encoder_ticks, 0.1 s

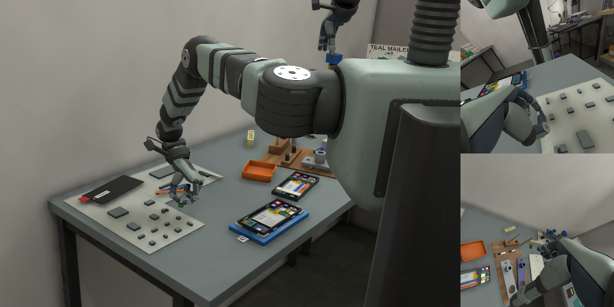R joints 142 -3 57 75 61 -23 -11, 562 12 402, 0 0 -100, 100 0 0, 81, tips 13 -10 103, 18 89 104, 3 90 105, -11 90 102. L joints 100 26 -4 65 -5 -77 -131, 386 386 37, -40 25 -88, 49 87 3, 2, tips 15 -27 91, 16 -47 92, 6 -37 56, -9 -35 50. Torso joints 820. Base. Camera -673 388 618, 92 -10 -38, -9 -99 5
3665,2018,2701,2902,2743,1789,1924,81,13,-10,103,18,89,104,3,90,105,-11,90,102,3183,2342,2001,2784,1986,1166,563,2,15,-27,91,16,-47,92,6,-37,56,-9,-35,50,820,0,0,2048

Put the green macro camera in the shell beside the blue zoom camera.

3664,2017,2701,2901,2743,1789,1924,81,13,-10,103,18,89,104,3,90,105,-11,90,102,3251,2371,1986,2873,1953,1246,528,0,15,-31,89,16,-44,90,6,-37,56,-9,-34,50,820,0,0,2048
